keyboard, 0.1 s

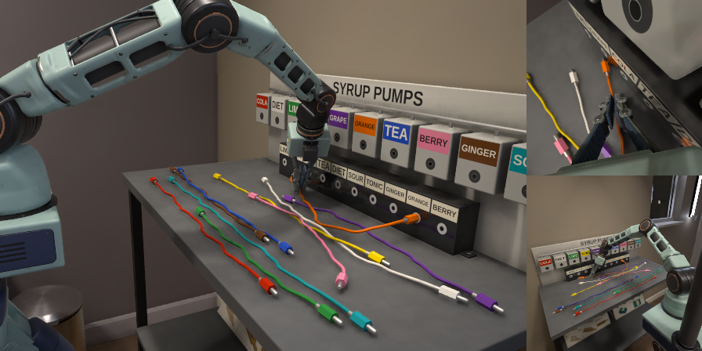R 104 337 1139, -5 86 50, 100 0 9, 4. Base. Camera 1221, 1 27 96, 100 -2 0

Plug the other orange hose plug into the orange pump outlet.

> a1 r2 s6 x4
